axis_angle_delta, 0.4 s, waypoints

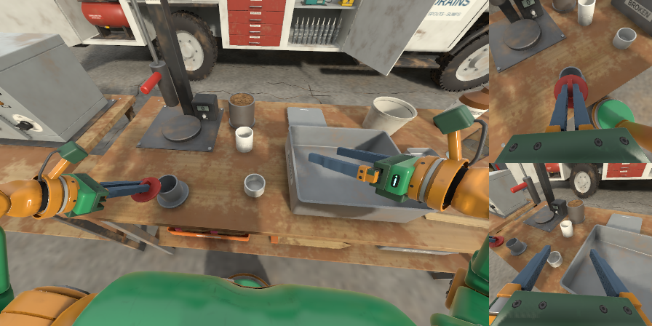R 367 -155 229, 69 52 -50, 47 -85 -24, 80. L 310 284 130, 57 -28 -77, -45 -89 -1, 9. Camera 127 7 491, 61 5 -79, 8 -100 0

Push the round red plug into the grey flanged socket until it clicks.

right position: 0.0 0.0 0.0; rotation: 0.27 -0.96 -0.04 0.1
left position: 1.4 -0.8 -0.2; rotation: -0.22 0.94 -0.28 0.1; gripper: 0.0
